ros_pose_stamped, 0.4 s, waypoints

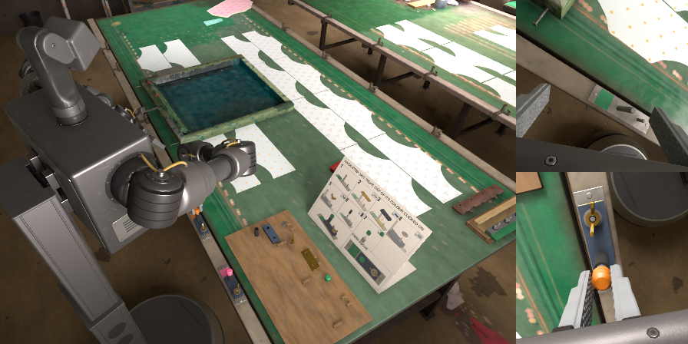R 346 50 864, 0 0 -100, -96 28 0, 20. L 429 427 939, 50 -18 -85, 0 -98 21, 110. Base. Camera -140 -758 1960, 51 50 -70, 69 -72 -1
right_pose: {position: {x: 0.3458, y: 0.0504, z: 0.8635}, orientation: {x: -0.599, y: 0.801, z: 0.001, w: 0.002}}
right_gripper: {position: 0.0198}
left_pose: {position: {x: 0.4288, y: 0.4272, z: 0.9390}, orientation: {x: 0.961, y: 0.028, z: 0.258, w: 0.099}}
left_gripper: {position: 0.1100}
base: {forward: 0.0000, left: 0.0000, turn_left: 0.000}

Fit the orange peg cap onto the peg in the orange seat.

right_pose: {position: {x: 0.3455, y: 0.0497, z: 0.8569}, orientation: {x: -0.599, y: 0.801, z: 0.001, w: 0.002}}
right_gripper: {position: 0.0000}
left_pose: {position: {x: 0.4288, y: 0.4269, z: 0.9392}, orientation: {x: 0.961, y: 0.028, z: 0.258, w: 0.099}}
base: {forward: -0.0001, left: 0.0000, turn_left: 0.000}
